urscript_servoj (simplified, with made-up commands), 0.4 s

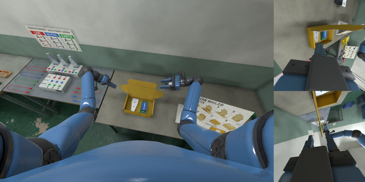R joints 24 16 88 67 -105 100, 539 -201 300, 20 88 -42, -97 24 4, 45. L joints 11 28 68 44 -107 -27, 574 162 232, -9 -69 -71, -39 -64 67, 0. Torso joints 833. Base. Camera 99 -2 943, 52 -2 -86, -3 -100 0
right: servoj([0.4168, 0.2742, 1.5275, 1.1760, -1.8382, 1.7532])
right: rq_move(133)
left: servoj([0.1953, 0.4926, 1.1839, 0.7683, -1.8721, -0.4682])
left: rq_move(255)
set_torso([0.833])
set_base([0.000, 0.000, 0.0000])

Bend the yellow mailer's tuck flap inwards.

right: servoj([0.3878, 0.2517, 1.5366, 1.1696, -1.8032, 1.7437])
left: servoj([0.1960, 0.4936, 1.1817, 0.7683, -1.8716, -0.4698])
set_base([0.000, 0.000, 0.0002])
